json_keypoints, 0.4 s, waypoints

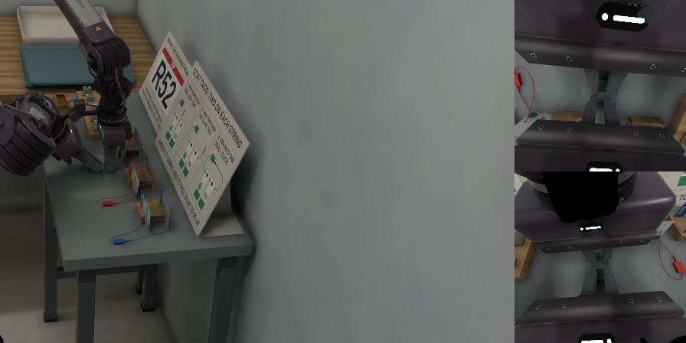R 477 33 17, 71 0 -71, 0 -100 0, 13. L 510 33 12, 0 0 -100, 0 100 0, 14. Base. Camera 200 -1716 1050, 32 81 -50, 95 -30 12
{"right": {"points": [392.7, 33.1, 101.6, 477.4, 49.7, 16.7, 477.4, 16.7, 16.6]}, "left": {"points": [509.4, 33.2, 132.4, 509.6, 49.7, 12.4, 509.7, 16.0, 12.5]}, "base": [0.0, 0.0, 0.000]}

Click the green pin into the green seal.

{"right": {"points": [392.5, 31.9, 100.6, 477.0, 43.3, 15.5, 477.3, 23.2, 15.5]}, "left": {"points": [512.0, 33.2, 135.3, 512.0, 50.2, 15.2, 512.4, 15.3, 15.4]}, "base": [-0.1, -0.5, 0.000]}
